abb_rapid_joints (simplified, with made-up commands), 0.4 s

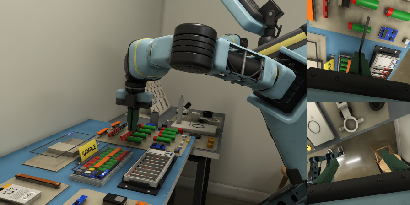R joints 133 -4 76 115 72 98 67, 305 -546 205, 0 0 -100, 0 -100 0, 110. L joints 144 58 -119 107 -80 78 -37, 495 324 80, 0 -1 -100, -99 -14 0, 4. Torso joints 353. Base. Camera 80 1151 341, 38 -91 -18, -91 -40 9
T_ROB_R: MoveAbsJ [133.1,-4.2,75.7,114.7,72.3,98.4,66.7], v10, fine, tool0;
T_ROB_R: g_MoveTo 110.0;
T_ROB_L: MoveAbsJ [144.5,57.8,-119.3,107.4,-80.5,77.6,-36.7], v10, fine, tool0;
T_ROB_L: g_MoveTo 3.7;
Set_torso [353.0];
Set_base [0.0,0.0,0.0];

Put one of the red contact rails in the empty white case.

T_ROB_L: MoveAbsJ [147.9,76.0,-119.8,114.9,-85.8,84.3,-45.1], v300, fine, tool0;
T_ROB_L: g_MoveTo 0.4;
Set_base [-0.3,0.2,0.0];
